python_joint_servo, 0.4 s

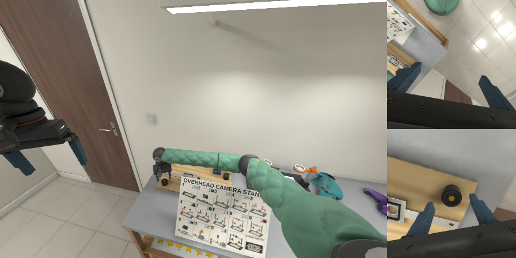R joints 59 25 -78 91 62 -88 63, 772 -6 69, 0 0 -100, 0 100 0, 67. L joints 107 64 -82 136 -68 100 -105, 499 255 538, 0 0 -100, 0 100 0, 110. Torso joints 862. Base. Camera 151 -23 796, 83 -25 -50, -29 -96 0
right.servo_j([1.035, 0.439, -1.358, 1.592, 1.082, -1.542, 1.106])
right.gripper.move(0.067)
left.servo_j([1.872, 1.121, -1.431, 2.381, -1.185, 1.753, -1.837])
left.gripper.move(0.110)
torso.move(0.862)
base.move(0.000, 0.000, 0.000)

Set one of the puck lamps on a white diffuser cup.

right.servo_j([1.015, 0.431, -1.368, 1.567, 1.063, -1.518, 1.088])
